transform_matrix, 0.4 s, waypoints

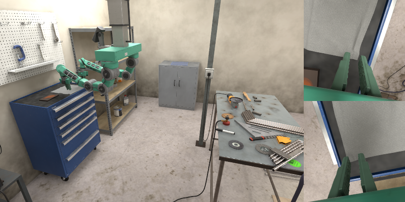R 594 -122 129, 0 21 -98, 100 0 0, 18. L 594 112 127, 0 -21 -98, -100 0 0, 20. Base. Camera -783 1549 774, 28 -87 -40, -95 -30 -1
right matrix: -0.001 1.000 -0.001 0.594 0.978 0.001 0.210 -0.122 0.210 0.000 -0.978 0.129; gripper: 0.018
left matrix: -0.002 -1.000 0.000 0.594 -0.978 0.002 -0.206 0.112 0.206 -0.001 -0.978 0.127; gripper: 0.020
base: 0.000 0.000 0.000

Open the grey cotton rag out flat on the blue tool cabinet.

right matrix: 0.000 1.000 0.000 0.594 0.978 0.000 0.210 -0.123 0.210 0.000 -0.978 0.129
left matrix: -0.001 -1.000 -0.001 0.590 -0.979 0.001 -0.206 0.113 0.206 0.000 -0.979 0.079; gripper: 0.000
